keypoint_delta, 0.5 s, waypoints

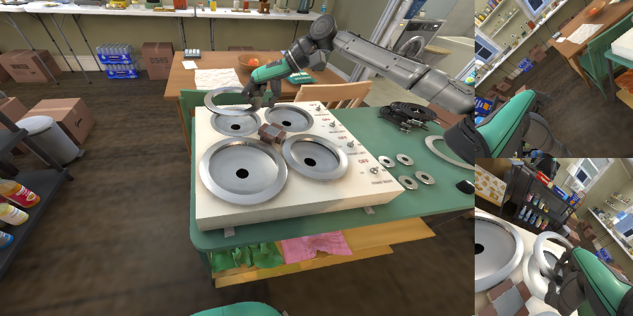R 70 263 459, -11 99 1, -98 -11 17, 7, tips 18 31 107, 18 61 108, 6 45 63, -11 43 56, -22 42 51. L -444 171 254, 0 100 0, 17 0 -99, 96, tips 15 12 123, 21 -106 124, 4 -106 125, -13 -107 122, -28 -104 102. Base. Head -10 33. Camera 1194, 3 73 68, 100 -4 0

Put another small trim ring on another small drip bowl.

R509519503491499501506501498t500508498i502488492m500500500r501499500l500500500 L503499499498501502498498502 B500501500
